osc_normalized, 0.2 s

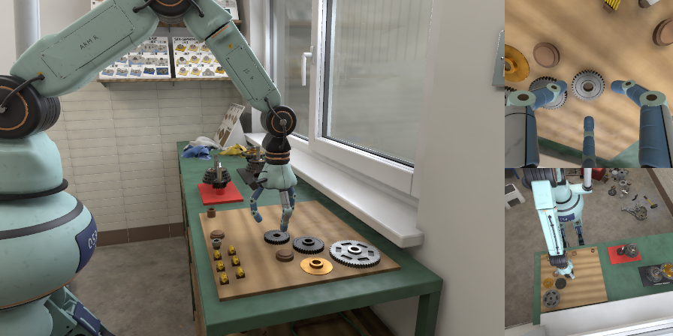R 510 -30 66, -1 1 -100, -3 100 1, 75, tips 0 -45 146, 39 23 147, -39 23 146. Base. Camera 257 -753 403, 25 93 -26, 97 -26 -2

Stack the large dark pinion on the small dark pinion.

[0.000, -0.005, -0.070, 0.004, -0.003, -0.040, -0.06, 0.000, 0.000, 0.000, 0.000, 0.000, 0.000, 0.000, 0.000, 0.000, 0.000, 0.000, 0.000]
